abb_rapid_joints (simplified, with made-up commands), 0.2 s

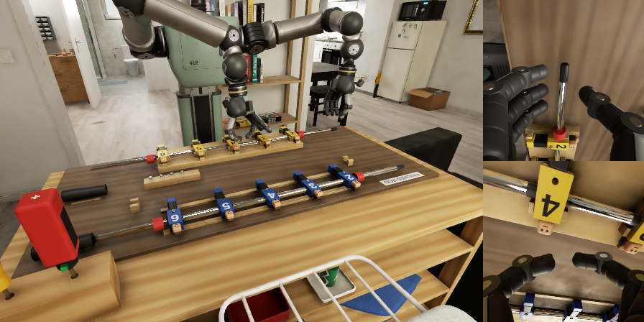R joints 114 7 -116 102 -60 10 75, 508 26 81, 15 6 -99, -34 94 1, 17, tips 0 -18 129, 23 102 129, 0 17 131, -23 101 131. L joints 128 71 -128 106 -83 15 -59, 461 435 109, 0 -8 -100, 100 -2 0, 34, tips 0 27 145, 23 -25 146, 0 -25 147, -23 -25 146. Torso joints 671. Base. Camera 1250 -247 424, -83 29 -47, 34 94 -2
T_ROB_R: MoveAbsJ [114.3,7.1,-115.8,102.4,-60.1,10.1,75.1], v10, fine, tool0;
T_ROB_R: g_MoveTo 17.0;
T_ROB_R: Set_thumb [0.0,-17.9,129.1];
T_ROB_R: Set_index [23.0,102.5,129.2];
T_ROB_R: Set_middle [0.0,16.8,131.2];
T_ROB_R: Set_ring [-23.0,100.7,130.9];
T_ROB_L: MoveAbsJ [128.4,70.6,-128.4,105.7,-82.9,14.6,-58.9], v10, fine, tool0;
T_ROB_L: g_MoveTo 33.8;
T_ROB_L: Set_thumb [0.0,26.6,144.9];
T_ROB_L: Set_index [23.0,-24.7,146.5];
T_ROB_L: Set_middle [0.0,-24.8,146.7];
T_ROB_L: Set_ring [-23.0,-24.7,146.5];
Set_torso [671.0];
Set_base [0.0,0.0,0.0];

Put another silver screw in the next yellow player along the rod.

T_ROB_R: MoveAbsJ [113.5,12.9,-116.9,101.8,-63.7,11.1,86.4], v400, fine, tool0;
T_ROB_R: g_MoveTo 17.4;
T_ROB_R: Set_thumb [0.0,-17.8,129.1];
T_ROB_R: Set_index [23.0,102.6,129.1];
T_ROB_R: Set_middle [0.0,17.0,131.1];
T_ROB_R: Set_ring [-23.0,102.9,128.7];
T_ROB_L: g_MoveTo 33.9;
T_ROB_L: Set_index [23.0,-25.5,146.4];
T_ROB_L: Set_middle [0.0,-25.7,146.6];
T_ROB_L: Set_ring [-23.0,-25.5,146.4];
